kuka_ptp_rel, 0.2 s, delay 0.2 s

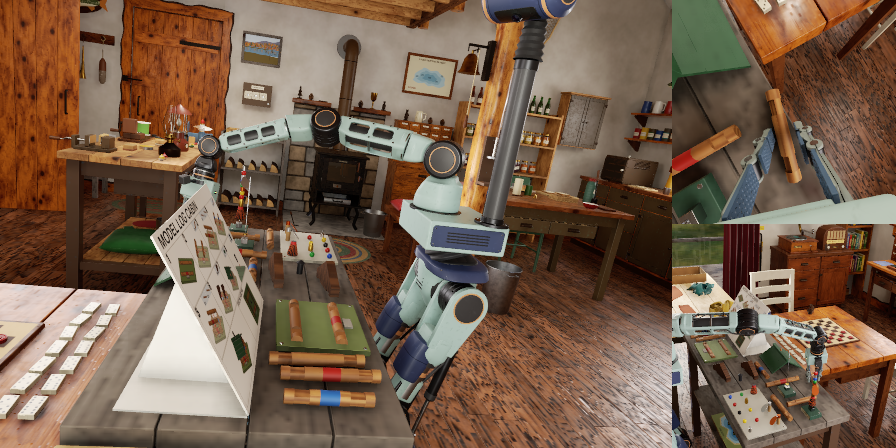R joints 28 80 40 41 -28 61 -82, 734 -111 28, 15 23 -96, 96 -27 8, 37. Torso joints 411. Base. Camera 522 1283 457, -16 -96 -23, -98 13 14

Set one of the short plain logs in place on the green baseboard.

PTP_REL {A1 0.09, A2 -0.11, A3 -0.02, A4 0.31, A5 -0.01, A6 -0.15, A7 0.08}
GRIP(0.0)
